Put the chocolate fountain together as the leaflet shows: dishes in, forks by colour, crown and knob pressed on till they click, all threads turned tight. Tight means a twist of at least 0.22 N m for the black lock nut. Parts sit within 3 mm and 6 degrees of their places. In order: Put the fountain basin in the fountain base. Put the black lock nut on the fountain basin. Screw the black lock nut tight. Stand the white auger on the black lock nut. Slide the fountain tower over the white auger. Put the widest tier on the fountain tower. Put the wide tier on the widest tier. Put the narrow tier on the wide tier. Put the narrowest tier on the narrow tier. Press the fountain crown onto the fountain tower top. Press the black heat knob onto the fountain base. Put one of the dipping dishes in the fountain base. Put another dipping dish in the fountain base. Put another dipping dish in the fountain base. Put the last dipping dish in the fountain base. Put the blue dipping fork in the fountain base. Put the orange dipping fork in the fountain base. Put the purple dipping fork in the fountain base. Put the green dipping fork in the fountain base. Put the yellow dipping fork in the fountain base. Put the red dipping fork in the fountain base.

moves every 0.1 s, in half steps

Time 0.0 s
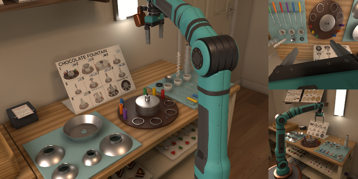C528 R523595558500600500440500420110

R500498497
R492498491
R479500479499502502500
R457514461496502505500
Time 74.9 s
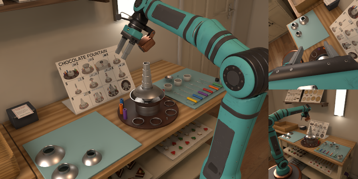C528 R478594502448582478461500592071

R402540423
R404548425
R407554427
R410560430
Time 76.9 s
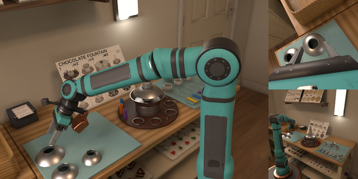C528 R406659448447582478461500592071

R480542483
R492520491
hold
hold
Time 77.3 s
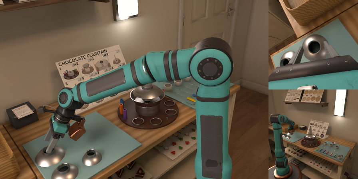C528 R402667445447582478461500592071

hold
hold
hold
R503498503
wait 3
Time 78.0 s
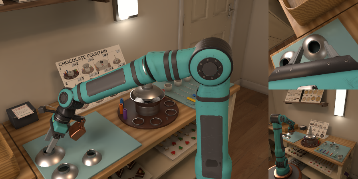C528 R402667445447582478461500592071

R503508500
R503520500
R503526500
R503524500
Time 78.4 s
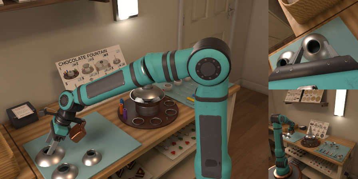C528 R402671445447582478461500592071

R503516500
R503510500
R500504500
hold
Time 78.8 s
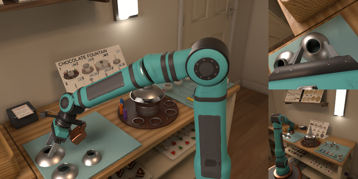C528 R402673445447582478461500592071

hold
R503498500500500500472
hold
hold
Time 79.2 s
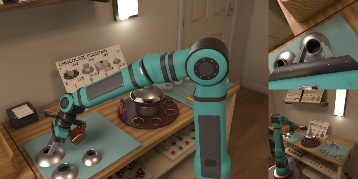C528 R402673445447582478461500592053

hold
R503494500
R503476500
R506452502
R521424516
